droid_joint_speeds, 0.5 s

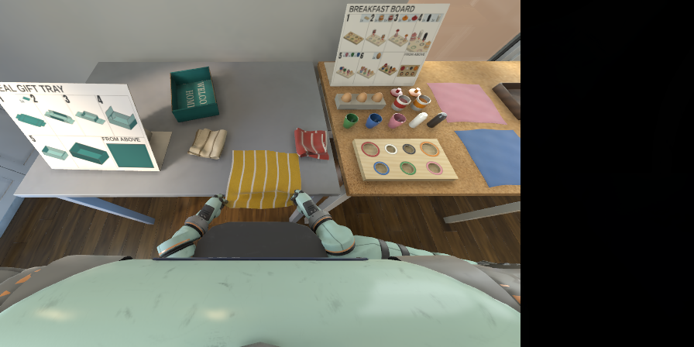R joints 2 52 -67 133 -29 -62 95, 268 -115 832, 41 18 -89, 83 34 45, 0, tips 12 37 105, 18 41 105, 3 41 106. L joints -33 26 -32 133 -9 -31 28, 254 124 832, 41 -17 -90, -83 34 -45, 0, tips 13 -37 105, 19 -46 107, 4 -39 105. Torso joints 296. Base. Head 0 60. Camera 92 0 1403, 43 0 -90, 0 -100 0

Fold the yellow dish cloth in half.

[0.04, -0.01, 0.03, 0.08, 0.24, -0.11, -0.12, 1.00, 0.000, 0.000, 0.000, 0.000, 0.000, 0.000, 0.000, 0.000, 0.000, 0.08, 0.02, -0.02, 0.07, 0.16, -0.24, 0.03, 1.00, 0.000, 0.000, 0.000, 0.000, 0.000, 0.000, 0.000, 0.000, 0.000, 0.000, 0.000, 0.000, 0.000, 0.00, 0.00]
